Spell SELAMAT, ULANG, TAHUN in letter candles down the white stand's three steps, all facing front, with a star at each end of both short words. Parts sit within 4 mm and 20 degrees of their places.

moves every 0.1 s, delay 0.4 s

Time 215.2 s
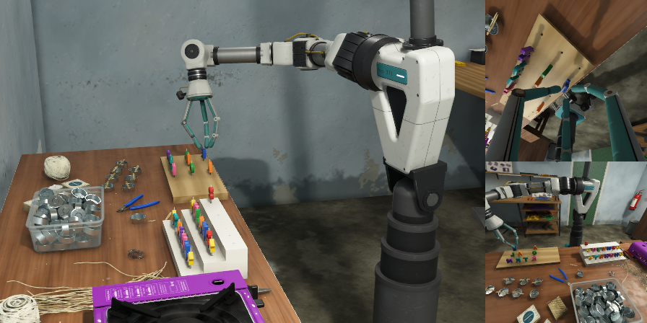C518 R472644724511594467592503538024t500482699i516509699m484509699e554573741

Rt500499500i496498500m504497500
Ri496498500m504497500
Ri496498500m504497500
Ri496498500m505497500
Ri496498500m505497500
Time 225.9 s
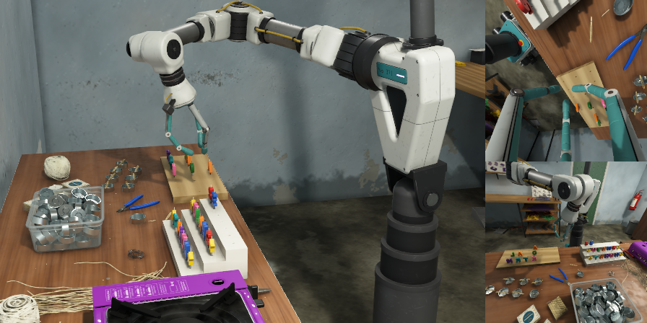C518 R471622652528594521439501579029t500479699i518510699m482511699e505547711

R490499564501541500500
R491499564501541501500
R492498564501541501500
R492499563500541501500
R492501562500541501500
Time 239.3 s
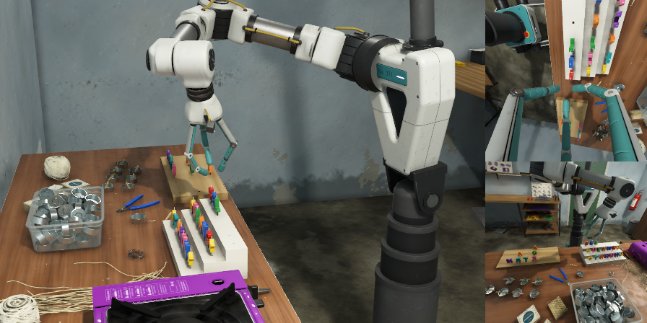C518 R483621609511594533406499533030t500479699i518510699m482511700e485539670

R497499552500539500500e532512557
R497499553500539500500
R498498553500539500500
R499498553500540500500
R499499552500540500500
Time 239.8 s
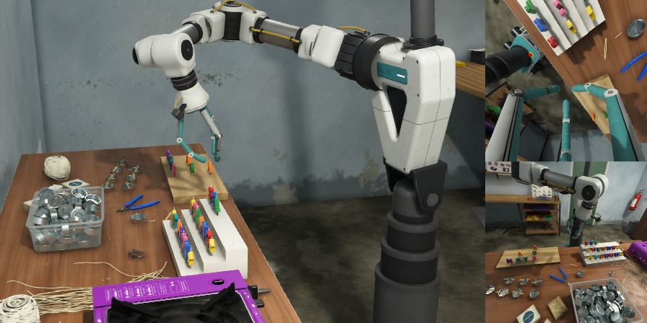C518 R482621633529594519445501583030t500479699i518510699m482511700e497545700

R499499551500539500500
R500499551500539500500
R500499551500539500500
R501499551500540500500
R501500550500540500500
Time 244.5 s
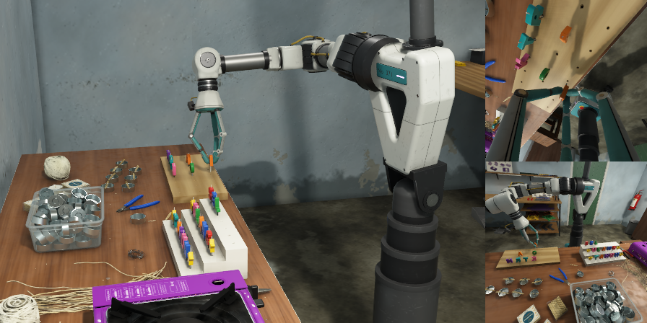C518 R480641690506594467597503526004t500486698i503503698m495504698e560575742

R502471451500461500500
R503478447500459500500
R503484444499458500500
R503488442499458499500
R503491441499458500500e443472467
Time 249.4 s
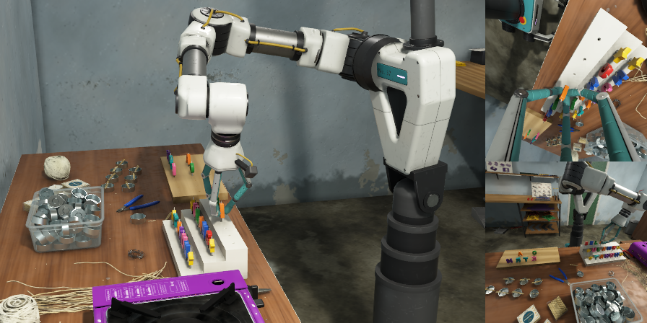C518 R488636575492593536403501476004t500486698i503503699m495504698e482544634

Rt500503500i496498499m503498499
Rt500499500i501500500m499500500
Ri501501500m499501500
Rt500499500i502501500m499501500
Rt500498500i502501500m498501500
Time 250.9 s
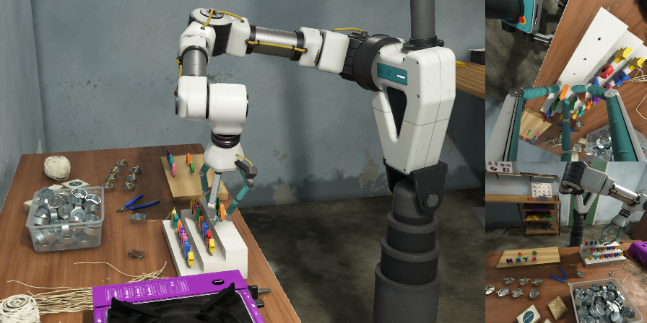C518 R488636575492593536403501476030t500478699i518511699m482510699e482544634

R489470534500510500500
R482480552500520500500e499492556
R479489561500528500500e501496564
R478496565500534500500
R477498565500537500500
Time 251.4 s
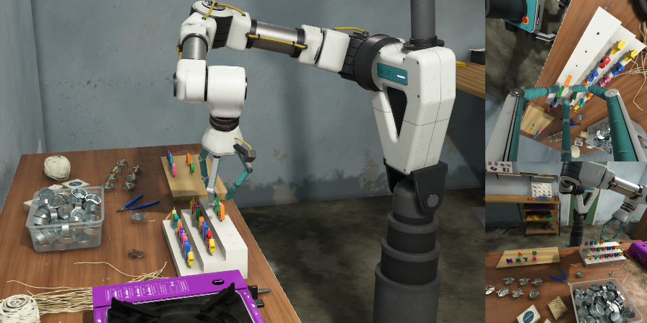C518 R487627578492593536402500478030t500478699i518511699m482511700e483540636

R477499566500539500500
R477499566500540500500
R478499567500540500500e518509564
R480499567500539500500
R480499567500539500500
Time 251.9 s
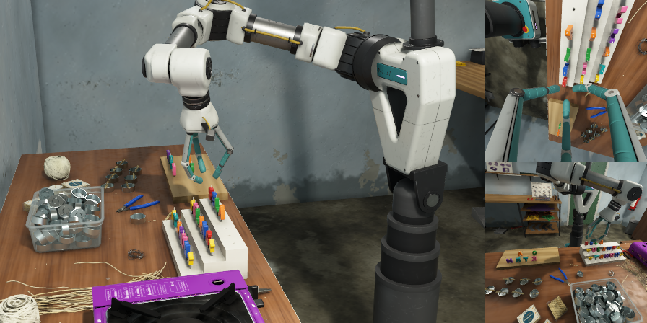C518 R478624607510593535404501527030t500478699i518511699m482511700e484540668

R480499567500539500500
R480498567500539500500
R481498567500539500500
R482499567500539500500e532512545
R483499567501539500500
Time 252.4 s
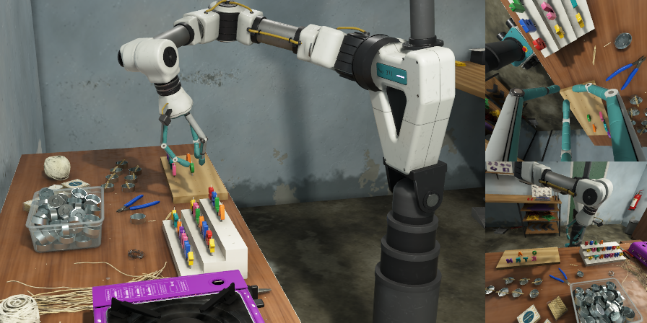C518 R470624635528593522435502576030t500478699i518511699m482511700e494544695

R483499567501539500500
R483499567501539501500
R483499567501539501500
R484498566501539501500
R485498565500539501500
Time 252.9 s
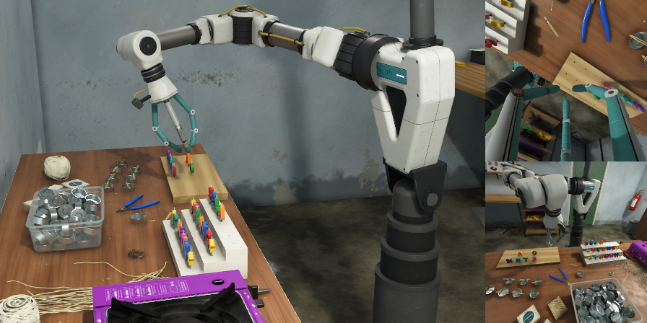C518 R463624659536593504482502598030t500478699i518511699m482511700e505549711

R485499565500539501500
R486499565501539501500
R486500564501539501500
R486506561501539501500
R487514558501539501500
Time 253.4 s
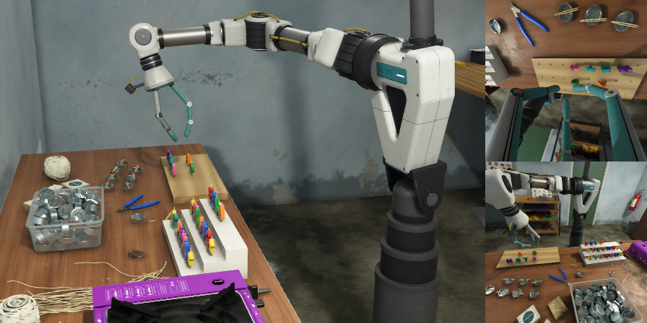C518 R454624689531593482544503590030t500478699i518511699m482511700e519555725

R491524546501538501500
R496532531501535500500
R500532516501528500500
R501526506501521501500
R502518501501513501500
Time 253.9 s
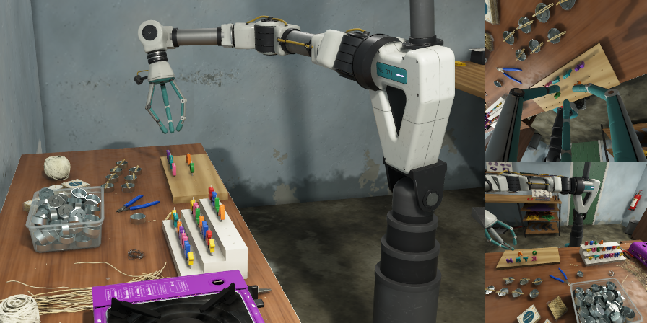C518 R447628714516594469586503551030t500478699i518511699m482511700e526559730

R502510498
R502505499
hold
hold
hold
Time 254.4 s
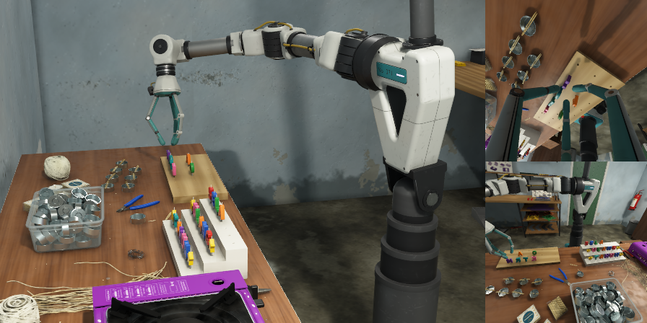C518 R446639718506594466597502524030t500478699i518511699m482511700e531562733

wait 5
R502498498
hold
hold
hold
R502508499500498500500t500501501i499499501m502498500
R502517498500497500500t500504501i497498501m504497500
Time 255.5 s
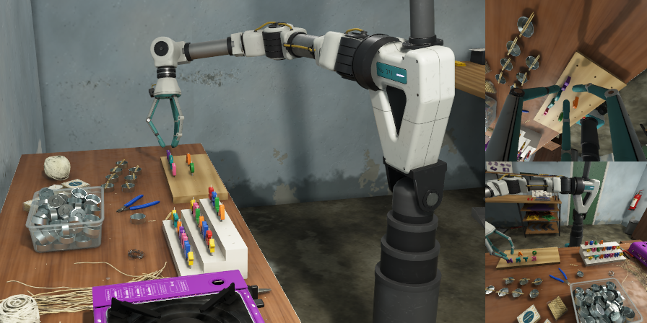C518 R446640718506594466597502523030t500478699i518511699m482511700e532563733

R502522498t500505500i496497500m505497500
R502519499t500506500i495497500m505497500
R503511499t500506500i495497500m505497500
R502504499t500505500i495497500m505497500
Rt500501500i495497500m505497500
Ri495497500m505497500
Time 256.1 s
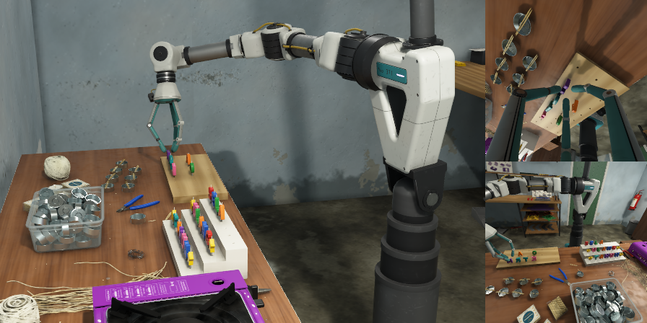C518 R446645717507594466597502526023t500482700i516509700m485508700e531563733

Ri495497499m505496499
Ri499499499m506496499
Rt500506498i496497498m504497498
Rt500511496i492494496m508495496
Rt500514495i486491494m512491494
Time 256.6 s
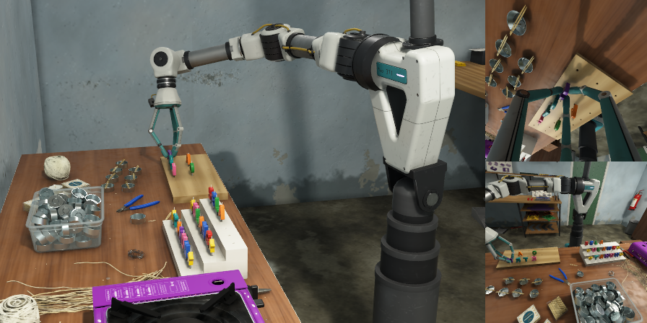C518 R446648717507594466597502526010t500485700i508505700m493505700e530563733

hold
Ri488491495
Ri489491495m510490494
R502495499
R502491499
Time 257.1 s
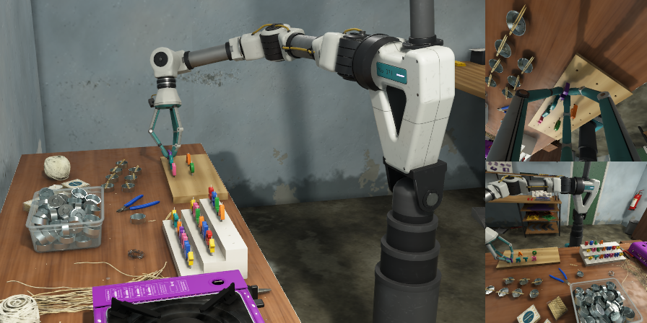C518 R446648718507594467597502526005t500487699i505504699m496504699e530563733

R502481498
R503469495
R505457488500497500500
R507448480500492500500m509489495
R510447469500485500500
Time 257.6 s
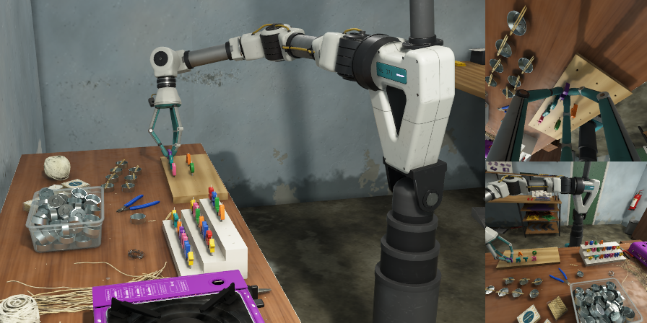C518 R446647718507594467597502526004t500487699i505504699m496504699e531563733

R512451458500477500500
R515460449500471499500i490490495
R516468444500467499500
R517477440500465499500
R517483437499464500500e476490486
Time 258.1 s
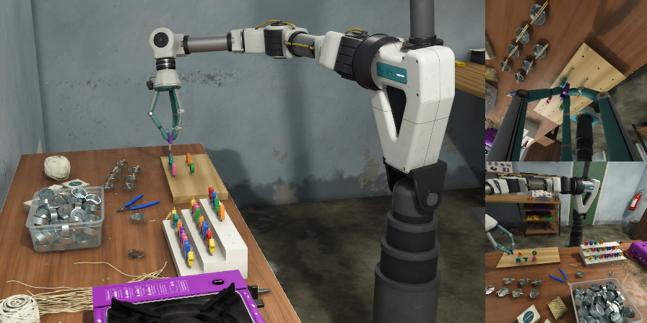C518 R448630712509594467594503533004t500487699i505504699m496504699e532562734

R518488435499463500500e474488483
R518492434499463500500
R519495434500463499500
R520498434500464499500
R520498433500464499500i491490495m508489495
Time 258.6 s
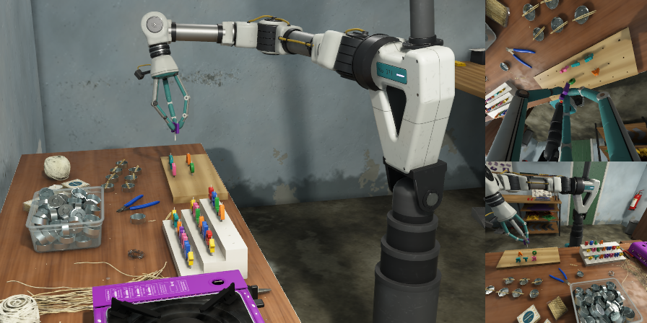C518 R455618687524594476565503576004t500487699i505503699m496504699e523557728

R520498432499464500500e467489468
R520498432499464500500e465489463
R520499432499464500500e465489459
R520499432500464500500e465489454
R521499432500464500500e465490449
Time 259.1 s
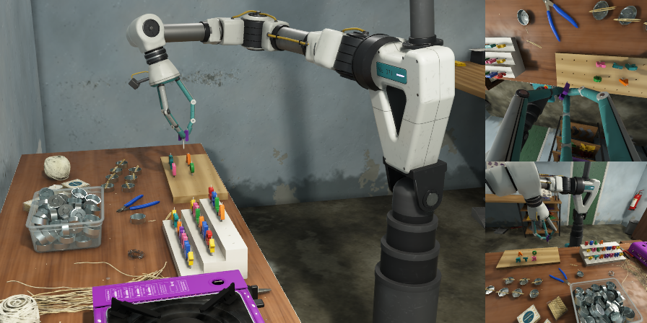C518 R463616660533594493516502599004t500487699i505503699m496503699e509553717

R522498431499464500500e468489447
R522499431499464500500
R522498431499464500500
R523498431500464500500i492490496m507489496
R524499432500464500500
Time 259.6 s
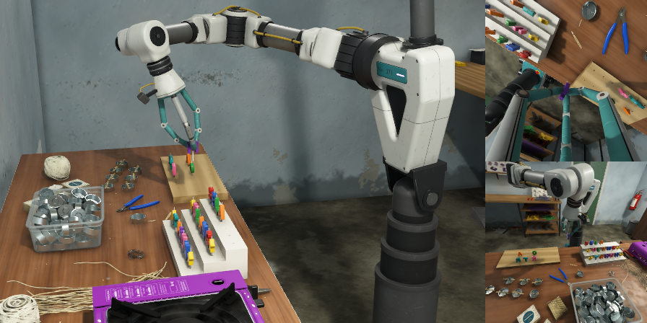C518 R471616632533594511463502593004t500486699i505503699m496503699e494547697

R524499432499464500500e483494430
R524499432499464500500e490485430
R524498432499464500500e496479426
R525500433499464500500e500484427
R525504433499464500500e503493428
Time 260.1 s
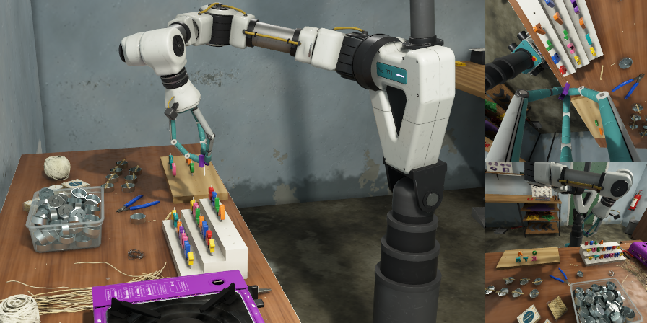C518 R479616604523594526421502561004t500486699i505503699m495503699e483544668

R522513441499465500500
R518523455499466500500
R513528471499471501500
R509527486500478501500
R505521494500485501500
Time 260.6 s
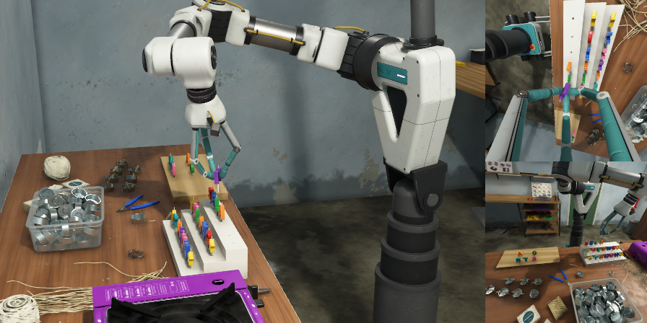C518 R488617576507594534401503512004t500486699i505503699m495503699e483538637

R502514498i493489496
R501508500
hold
hold
hold
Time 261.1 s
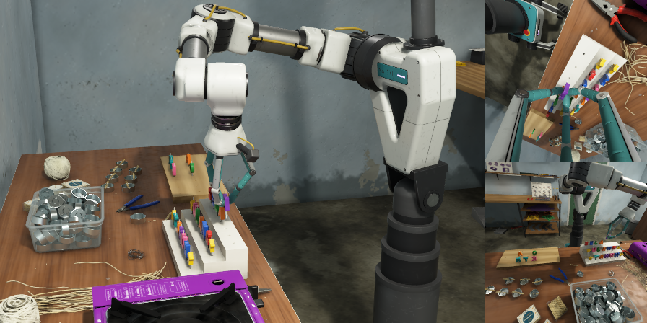C518 R491627566495594534402502478004t500486699i505503699m495503699e484542628

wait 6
R501500500
hold
hold
R501500500
R501502500500500501500
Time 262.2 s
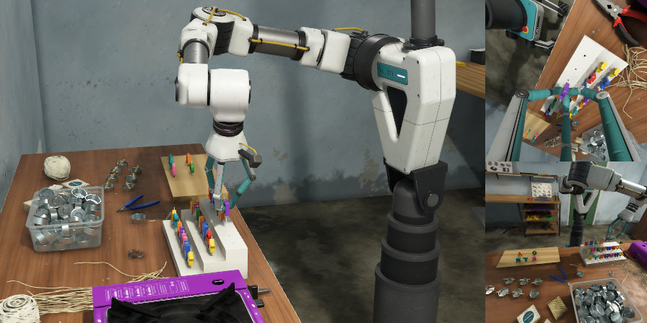C518 R491629566494594534403502475005t500486699i506503699m495503699e483543628

R500504501501500502500
R500505501
R501506501
R501506500500500501500
R501506500
R501505500
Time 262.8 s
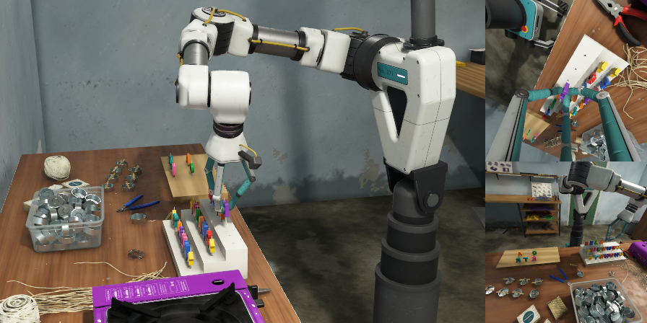C518 R491630566493594534403501475005t500486699i506503699m495503699e483543628

R501505500
R501505500
R501506499
R502505499
hold
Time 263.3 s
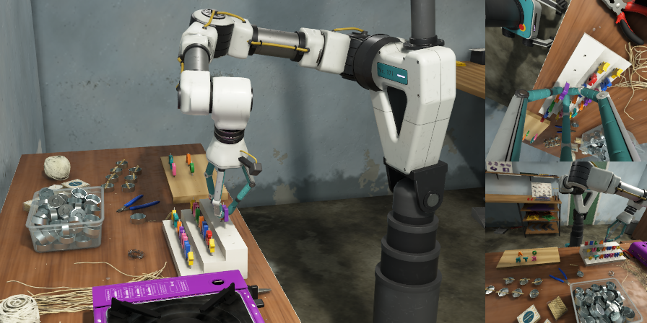C518 R490633567492594534403500475005t500486699i506503699m495503699e483545628

Rt500514495m506489496
R501499500
hold
hold
Rt500507498i496495498m503495498
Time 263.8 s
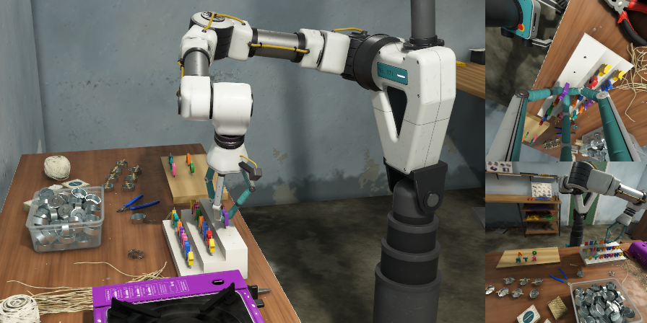C518 R491635567492594534403500475005t500486699i506503699m495503699e483546627

Rt500501500i500500501m501500500
Rt500499500i501500500m499500500
Rt500499500i502500500m498500500
Rt500498499i502501499m498500499
Rt500498500i503501500m497501500
Rt500492500i511506500m489506500
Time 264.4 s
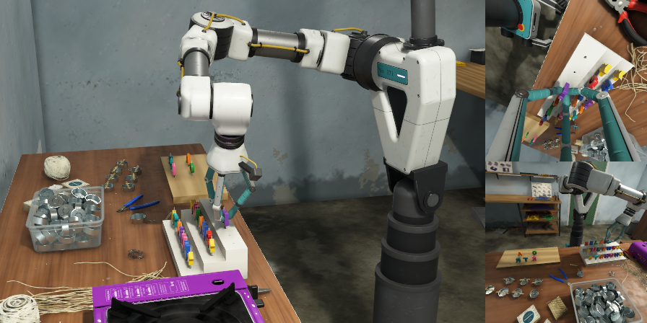C518 R490635567492594534403500475007t500485700i506503700m495504700e483546627

Ri510506500m489506500
Rt500497500m492505500
Rt500502500
R501497499t500503500
R501493499
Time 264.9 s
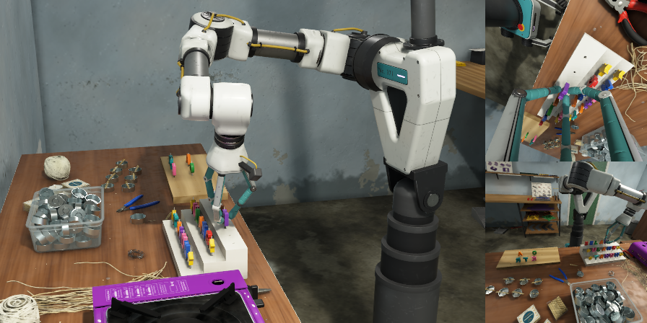C518 R490635567492594534403500475017t500480700i511506699m490506699e483546627

R501484500
R501473501
R498469513500503500500
R493473533500508500500e497486536
R487482553500516500500e495491555
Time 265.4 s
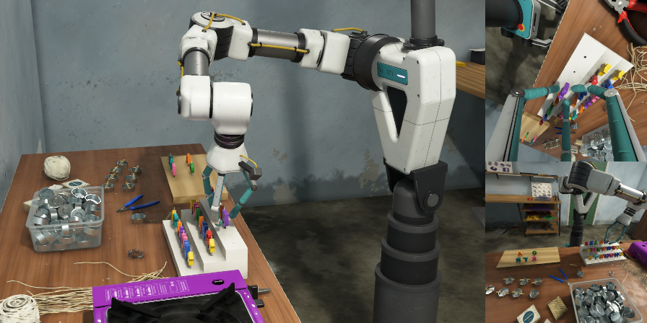C518 R490634567492594534403500475029t500479700i518510699m482510699e483545628

R484491565500526500500e496496566
R483496569500533499500
R483499571500538499500
R482499571501540499500
R483499571501541499500
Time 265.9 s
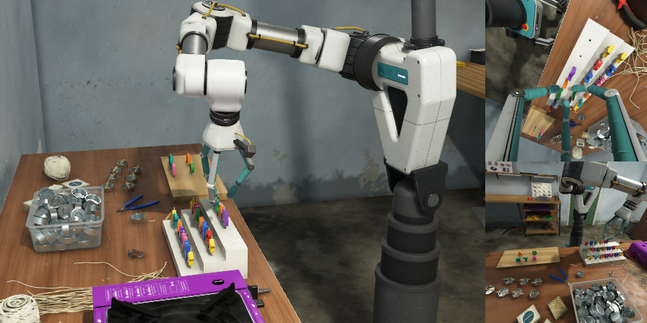C518 R488625576494594534401500483029t500479700i518510699m482510699e483540638

R483499571501541500500e518510575
R484499572500541500500e524509575
R485499572500541500500e529508572
R485499572500541500500
R486499572500541500500
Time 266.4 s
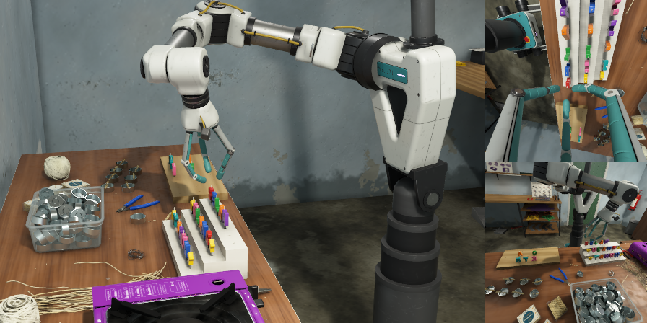C518 R481624605513594532407501536029t500479700i518510699m482510699e484542670

R486499572501541500500
R487499572501541500500
R488499572501541500500
R488499572500541500500
R488498572500541500500
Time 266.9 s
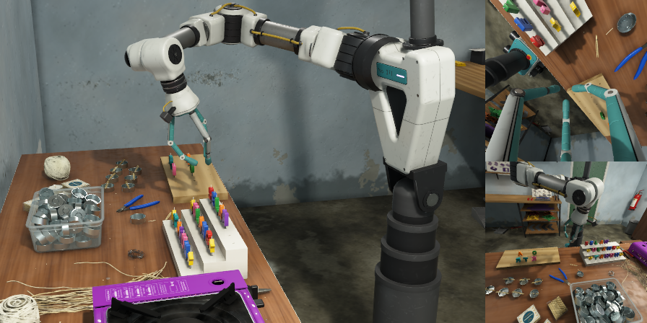C518 R475624638531594516450502586029t500479700i518510699m482510699e500548706

R489498571500541500500
R490499571501541500500
R490499570501541501500
R490499570501541501500
R491503569501541500500
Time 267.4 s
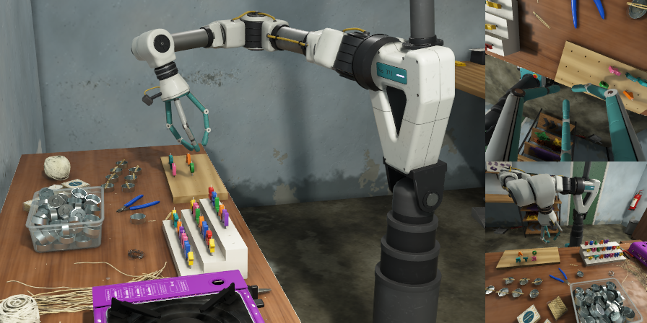C518 R469624668535594495508503600029t500479700i518510699m482510699e519556725

R491509567501541500500
R493519557501540500500
R497528541501538501500
R500532524501532501500
R502529511501525501500
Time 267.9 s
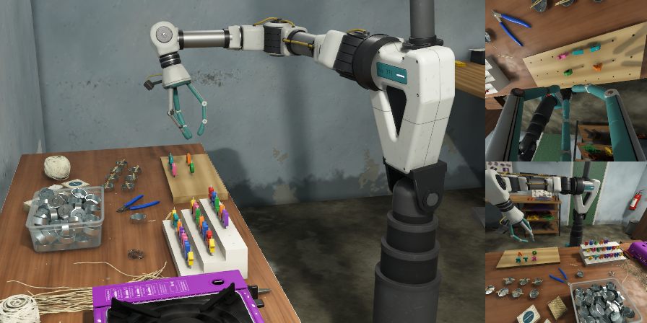C518 R464625694527594477559503580029t500479700i518510699m482510699e532561734

R502521502500516501500
R502514499
hold
R502503499500501500500
R501500499
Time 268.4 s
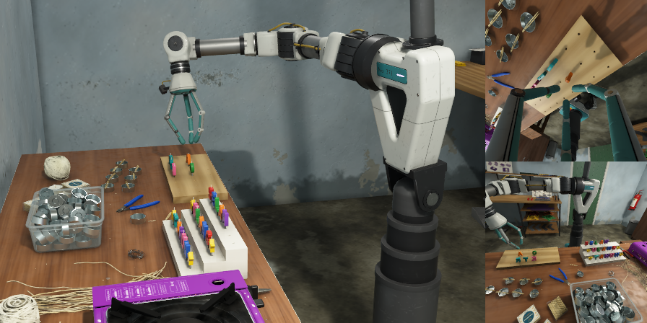C518 R461637710511594467593502538029t500479700i518510699m482510699e544565739

hold
hold
hold
hold
hold
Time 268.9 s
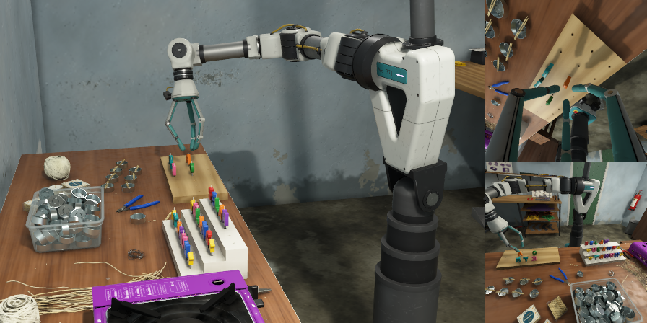C518 R462640710509594467594502533029t500479700i518510699m482510699e545565739

R502510499500498500500t500505500i496498500m504498500
R502521499500497500500
R502526500500497500500t500505500i496498500
R502522500t500505500i496498500m503498500
R502513499t500505500i496498500m503498500
Rt500501500m503498501
Ri496498500m503498500
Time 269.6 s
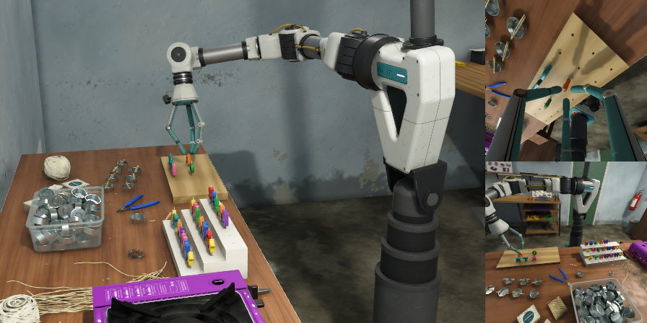C518 R461644710510594467593502535021t500483700i515508699m485509699e544565739

Rt500500499m504498500
Ri496498501m505497500
Ri496498500
Ri496497500m500499500
Ri498499499m502498499
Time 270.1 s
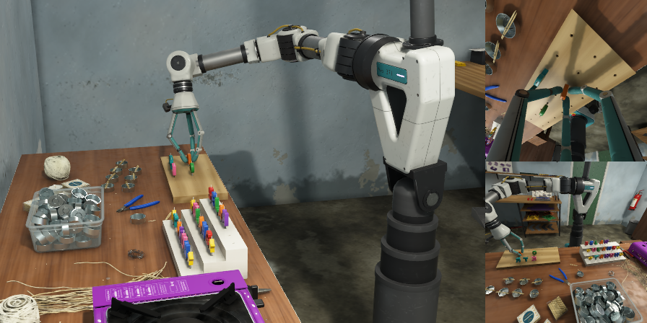C518 R462649710510594467593502536013t500485700i509505699m490506700e543565738

Rt500506498i494496497m508495497
Rt500510497i490494495m513492495
Rt500512496i488492494m513492494
hold
R501495499i488492494
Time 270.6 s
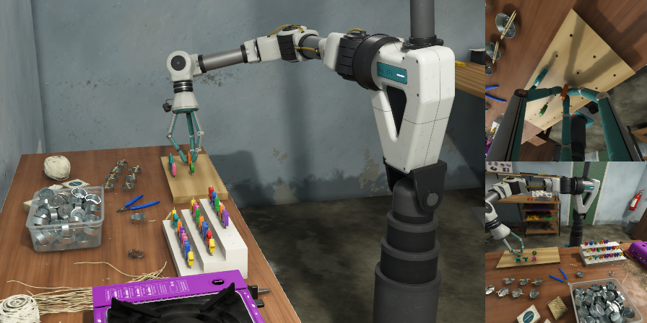C518 R462649710510594467593502536007t500485699i505503699m494504700e543565738

R502491499m512492494
R502481498
R503469496
R504456488500497500500
R506447478501492500500
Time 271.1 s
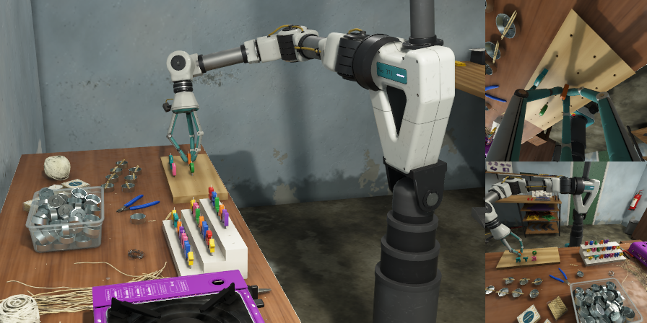C518 R462649710510594467593503536004t500486699i504503699m495503699e543565738

R507446465500485500500
R509451453500476500500
R511460444500470500500
R512469437500465500500
R512477433500463499500
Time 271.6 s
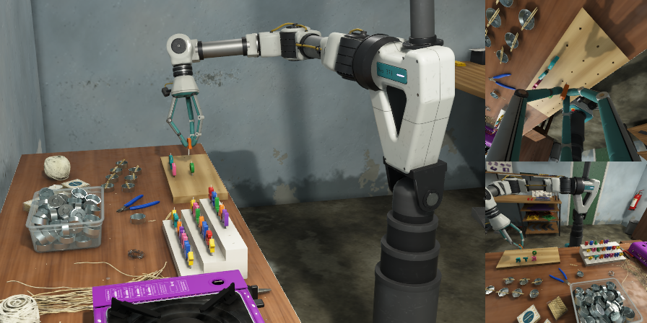C518 R463632704512594468590503543004t500486699i504503699m495503699e544564739

R513484430500462499500
R513490428500462499500e457486475
R515494428500462500500e456485472
R515496427499462500500
R515498427500463500500
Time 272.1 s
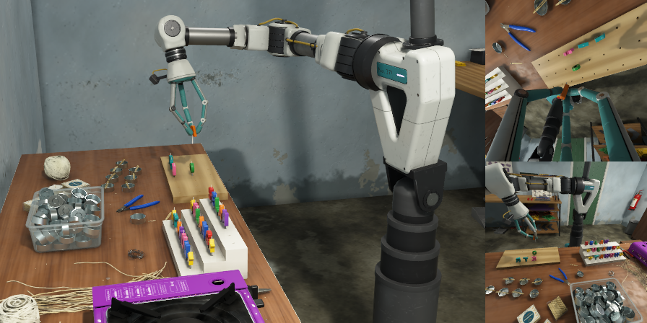C518 R468619679526594478559502581004t500486699i504503699m495503699e530560732

R514498427500463500500
R515499426499463500500e453488451
R516499426499463499500e454487445
R517499426499462499500
R517499426500462500500
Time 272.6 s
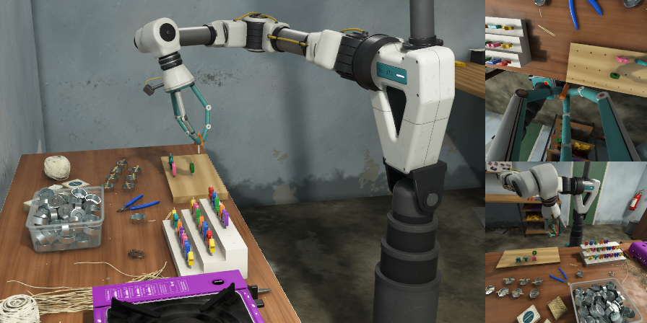C518 R474618649534594496507502600004t500486699i504503699m495503699e510554718

R517499426500462500500
R518499425499463500500e467493426
R518499425499463500500e473491424
R519498425499463500500
R519498426499463500500e485488418
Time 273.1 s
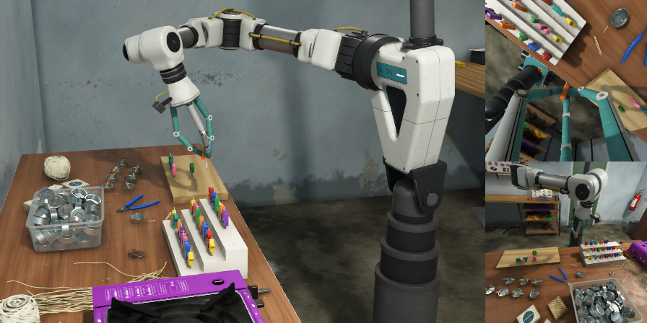C518 R479618622532594513457502590004t500486699i504503699m495503699e494550697

R520499426499463500500e493482418
R520499426499462501500e499484418
R521501427499462501500e504491419
R521504428500462500500e509497420
R518512437500464500500
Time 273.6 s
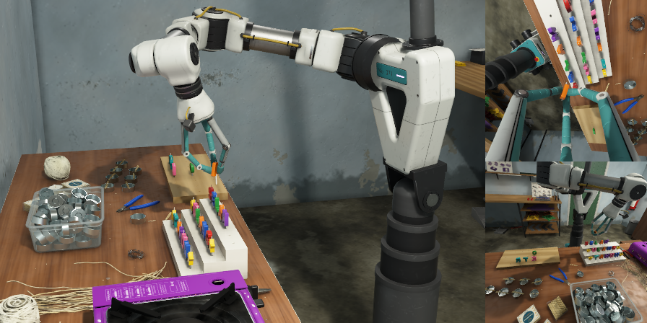C518 R486618589520594529413503550004t500486699i504503699m495503699e482544656

R515522451500465500500i488491494
R511529470499470500500
R507528485499477500500
R504521494499485500500
R502514499
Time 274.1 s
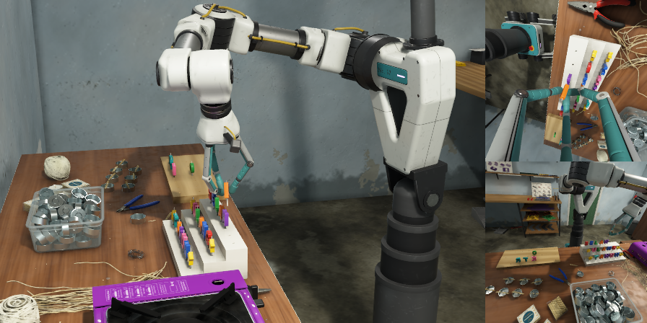C518 R492622561502594535400503498004t500486699i504503699m495503699e485542623

hold
R501503500
hold
hold
hold
